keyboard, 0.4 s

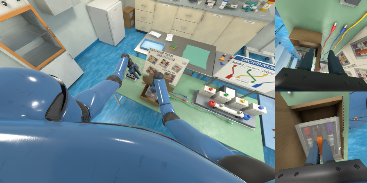R 153 770 421, 0 100 0, -44 0 -90, 13. L 13 733 571, 54 80 -27, 44 0 90, 40. Base. Camera 1714, 0 88 48, 100 0 0

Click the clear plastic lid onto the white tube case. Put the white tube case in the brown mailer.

R> f8 x13
